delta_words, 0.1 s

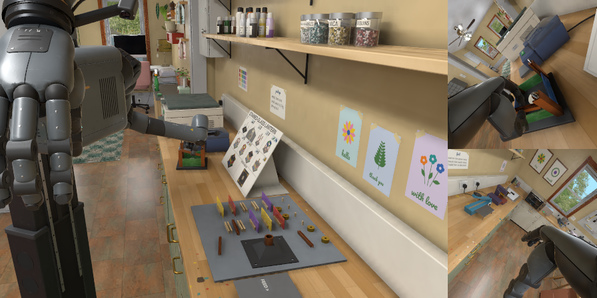R -161 130 333, -1 100 0, 19 1 -98, 96, tips 17 -13 122, 29 106 123, 6 107 125, -18 107 121. L -158 584 1630, -18 98 6, 33 12 -94, 0, tips 17 -35 107, 25 -55 108, 6 -45 64, -14 -43 56. Base. Camera 660, 0 32 95, 100 0 0

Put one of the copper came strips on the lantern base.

R right 0t500500500 L right 0t501497499i500504498m500500500r500500500 B500500500
